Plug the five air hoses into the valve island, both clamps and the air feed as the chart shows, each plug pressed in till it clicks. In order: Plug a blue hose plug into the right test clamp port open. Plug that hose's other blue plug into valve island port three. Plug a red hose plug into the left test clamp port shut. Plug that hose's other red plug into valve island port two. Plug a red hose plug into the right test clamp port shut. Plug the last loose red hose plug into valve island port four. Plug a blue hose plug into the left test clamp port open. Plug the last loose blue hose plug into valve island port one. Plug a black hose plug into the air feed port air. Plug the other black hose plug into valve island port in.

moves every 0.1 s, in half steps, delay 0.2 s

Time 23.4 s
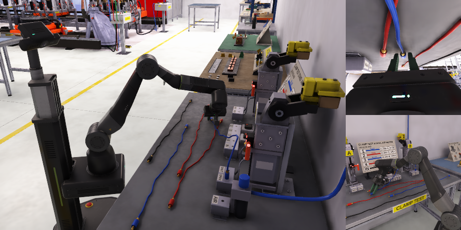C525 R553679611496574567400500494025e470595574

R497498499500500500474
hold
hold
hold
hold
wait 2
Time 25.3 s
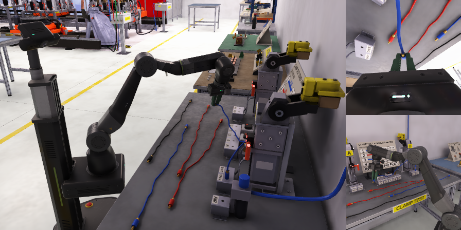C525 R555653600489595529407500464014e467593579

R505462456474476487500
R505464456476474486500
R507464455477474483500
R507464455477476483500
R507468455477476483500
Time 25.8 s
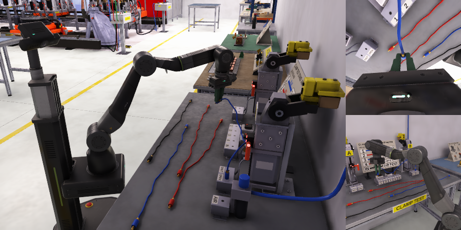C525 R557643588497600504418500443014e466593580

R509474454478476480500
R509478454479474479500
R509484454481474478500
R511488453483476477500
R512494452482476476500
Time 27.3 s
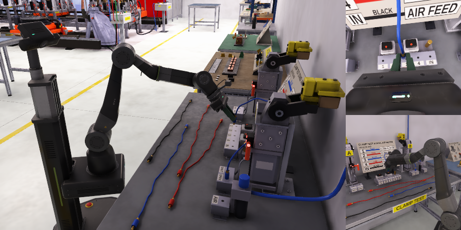C525 R571654548567572482474500404014e446581569

R499526498
R498512501
R497506499
R497502499
hold
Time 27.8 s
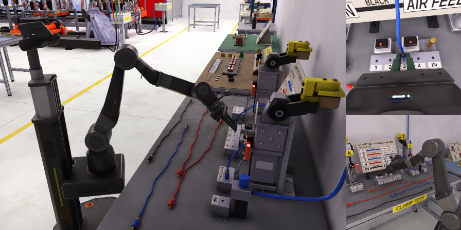C525 R571660547568571482475500403014e448582568

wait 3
R498506501498500496500
R496514502497500495500
R496518502
R498518501499498498500
R500516500
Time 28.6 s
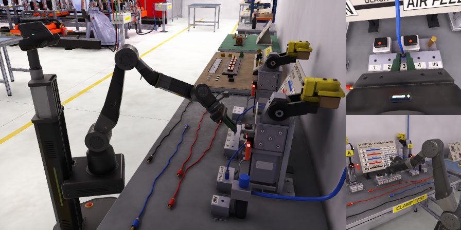C525 R571662547569570481474500403014e449582568

R498518501
R500524500502500504500
R500524500503500505500
R500530500
R500536500502500508500
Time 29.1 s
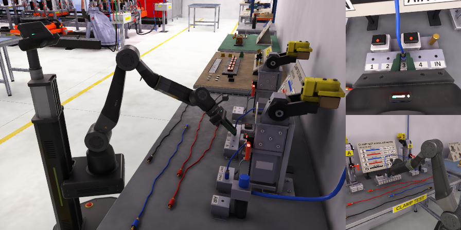C525 R571666547570569482475500403014e450583568

hold
R500526500
R500516500500502504500
R498504501501502502500
R498498501500500500500
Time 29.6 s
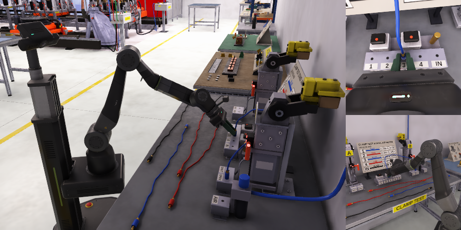C525 R571667547570569482476500403014e451583568

R498494501
hold
hold
hold
R498494501499500498513
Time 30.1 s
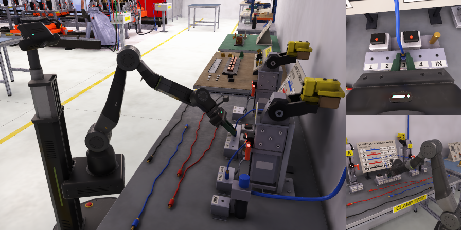C525 R571667547569570482475500403014e451583568

hold
hold
hold
hold
hold
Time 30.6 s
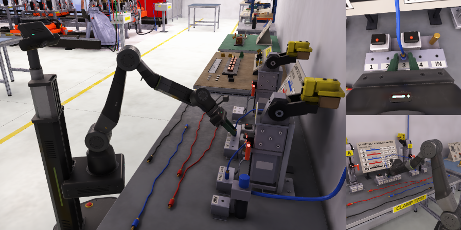C525 R571666547570569482475499403027e450583568

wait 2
R477478504503500505500
R457458510505502513513
R446444523505506522500
R448448531507512528500
R464462534508520527500
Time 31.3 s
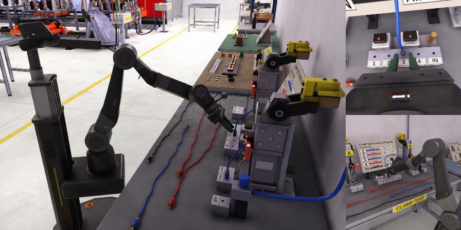C525 R565661549565574483474500403029e443580569

R484480534510526526500
R498492533511528524500
R502496533511530524500
R502496533513530523500
R501496531514528522500
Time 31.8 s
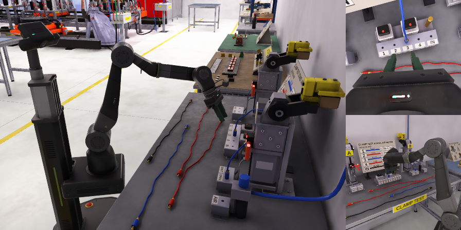C525 R560654557544587479457500410040e445581572

R501496531515528519500
R502496533515528519500
R502498533517528518500
R501500531519530517500
R501500531519530517500
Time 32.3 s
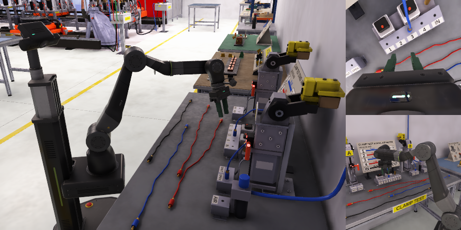C525 R561653566520597483433500425040e457587576

R501502531519528514500
R501504531521528513500
R501506531521528513500
R502508533522528511500
R502508533524528510500
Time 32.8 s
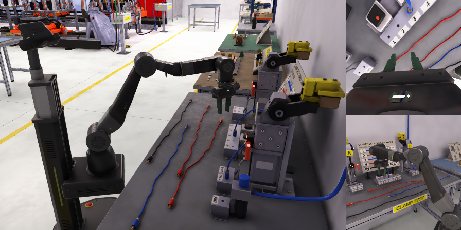C525 R562653575502600498415500447040e468593577

R501508531524528510500
R503510530523528508500
R501510531523528505500
R500510532525530504500
R501512531525530504500
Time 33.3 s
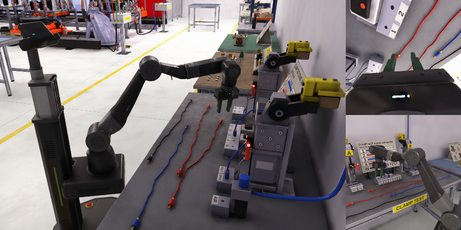C525 R563656584494598520404500472040e473597576

R501514531524528503500
R502516533525528500500
R502514533527528499500
R501516531526528497500
R501516531523528496500
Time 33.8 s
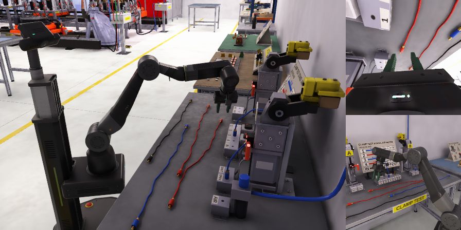C525 R564660593500590543400500500040e471595573

R501516531523528496500
R501516531524528494500
R500514525519524494500
R500510521515520494500
R499506514511514496500
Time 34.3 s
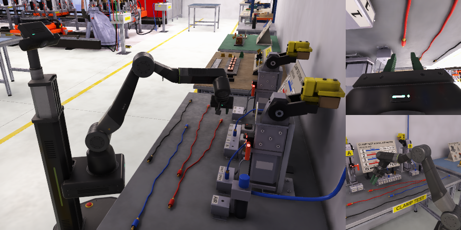C525 R565665602517578561404500527040e465591572

R498504508508508498500
R499502503
R499500503
hold
hold
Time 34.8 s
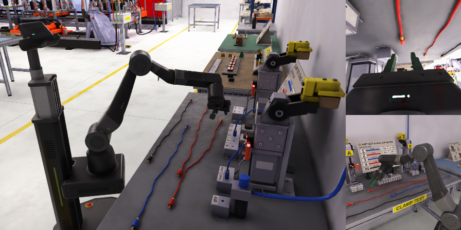C525 R565668606526571565407500538040e463589572

hold
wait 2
R497520499500502500486
R497542499
R500550500
R499546498501500497500
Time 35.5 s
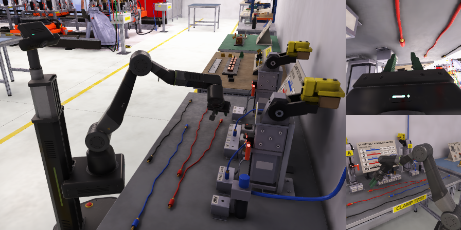C525 R565671606527571565408500538040e463590572

R497530499
R497514499500500500500
R498506501
hold
hold
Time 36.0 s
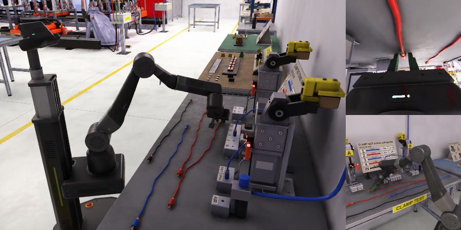C525 R565680606527571565408500538026e467592572

R497498499500500500474
hold
hold
hold
hold
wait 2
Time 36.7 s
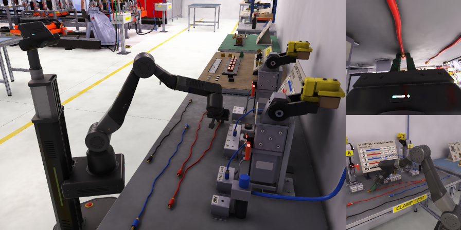C525 R565680606527571565408500538014e467592572

hold
R497472499492496502500
R496444500485490506500
R494428501479482507500
R494426501474478507500
R497436504474476507500
R498454505475474505500
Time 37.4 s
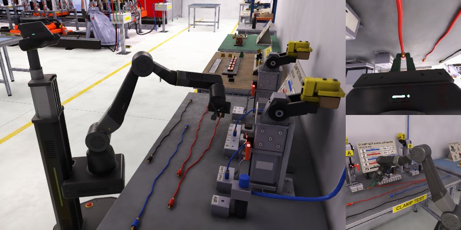C525 R564670606520578560405501531014e465591573

R501470506475472505500
R502476508477470504500
R502480508476470502500
R502480508475472500500
R502480508476472497500
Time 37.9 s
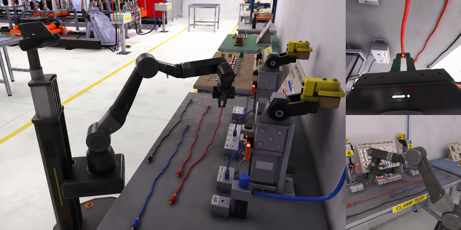C525 R565658607501592540400500503014e471596581

R502480508477472496500
R501480506477472495500
R502480508477472495500
R504480507477472495500
R504480507477472492500
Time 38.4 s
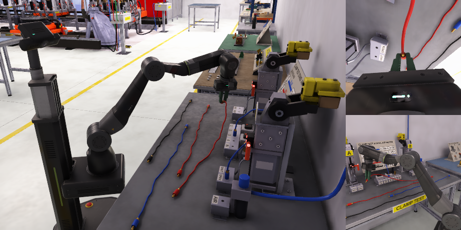C525 R566652609497598517403501476014e476602589

R501480506478472489500
R501480506478472489500
R501480506478470489500
R503480505479470487500
R501478506481472486500
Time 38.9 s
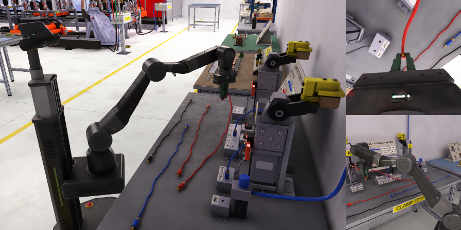C525 R567647611502600498412501453014e476604594

R503480505480472484500
R505484509481472483500
R507482508483472482500
R509484509483472482500
R510486510485472481500
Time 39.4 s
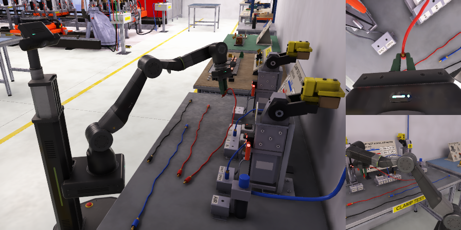C525 R568642614521596481430500428014e468599599

R514490513487472480500
R517494511487472480500
R526502513488472479500
R534508520489472476500
R548520526491472475500
